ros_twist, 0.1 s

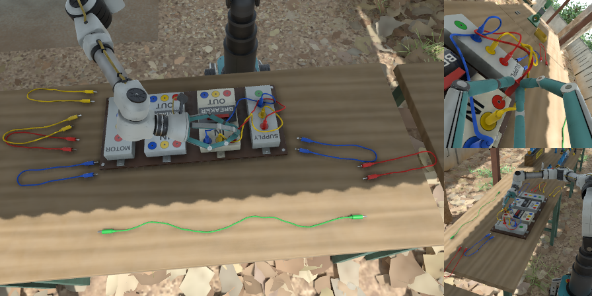R 637 -97 97, -2 93 -36, 98 9 18, 7, tips 0 -13 199, 6 6 199, -4 6 197. Base. Camera 1069 -156 876, -44 2 -90, 8 100 -2

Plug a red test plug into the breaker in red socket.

twist: {linear: {x: 0.003, y: 0.005, z: -0.032}, angular: {x: -0.02, y: 0.04, z: -0.05}}
gripper: {position: 0.000}
thumb: {thumb_x: 0.000, thumb_y: 0.000, thumb_z: 0.000}
index: {index_x: 0.000, index_y: 0.000, index_z: 0.000}
middle: {middle_x: 0.000, middle_y: 0.000, middle_z: 0.000}
cmd_vel: {linear: {x: 0.000, y: 0.000}, angular: {z: 0.00}}
